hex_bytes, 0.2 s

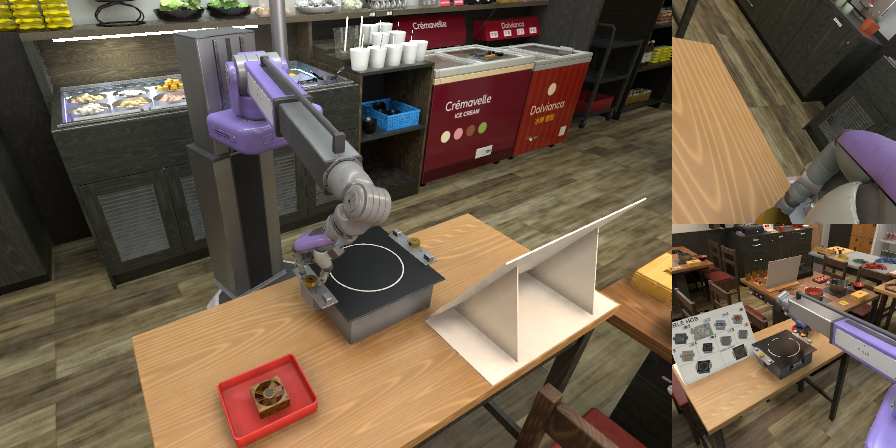R -52 552 650, 0 100 0, -88 0 48, 4, tips 16 31 122, 15 67 123, 7 33 70, -8 29 64, -17 31 57. Base. Camera 668, 0 54 84, 100 0 0

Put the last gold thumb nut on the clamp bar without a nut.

7FB80580D8127EC73AFFF7F27738337FE89A81B800800800803809810800800800800800800
